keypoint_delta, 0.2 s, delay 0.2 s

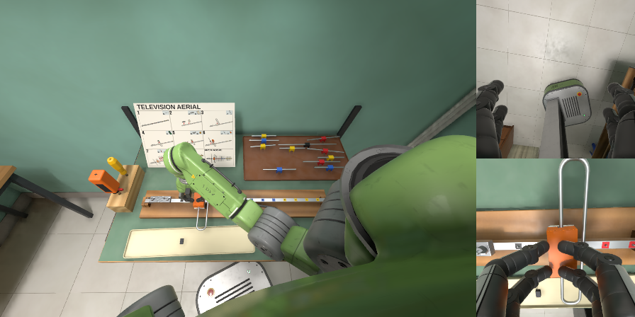R -162 671 293, -3 100 0, 100 3 0, 9, tips 18 -15 145, 18 11 144, -18 10 144, -18 -13 145. L -484 630 -310, 0 100 0, -15 0 99, 126, tips 18 74 147, 18 -74 147, -18 -74 147, -18 74 147. Base. Head -25 55. Camera 764, 0 82 57, 100 0 0

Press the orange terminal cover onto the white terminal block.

R500500500481500500519501501t500495502i500513503m500514504r500491502 L500500500 B500500500
